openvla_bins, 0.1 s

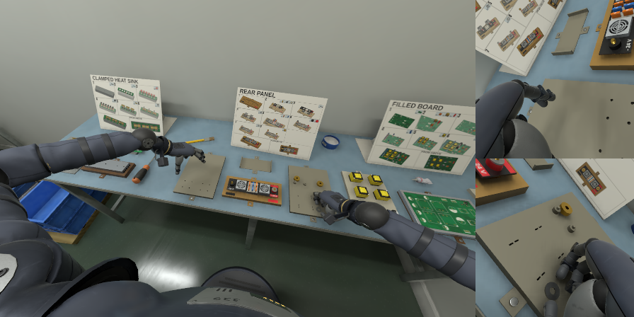R 328 206 639, 0 66 76, -17 -75 65, 17, tips 17 24 107, 17 69 107, 7 44 74, -10 40 66, -21 39 59. L -202 31 679, 0 65 76, -82 43 -37, 96, tips 15 12 123, 23 -106 124, 6 -106 125, -10 -40 66, -22 -39 59. Base. Camera 1427, 0 -66 -76

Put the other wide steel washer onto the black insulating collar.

128 129 128 128 128 128 47 128 128 128 128 128 128 128 128 128 128 128 128 128 128 128 128 128 128 128 128 128 255 128 128 128 128 128 128 128 128 128 128 128 128 128 128 128 128 128 128
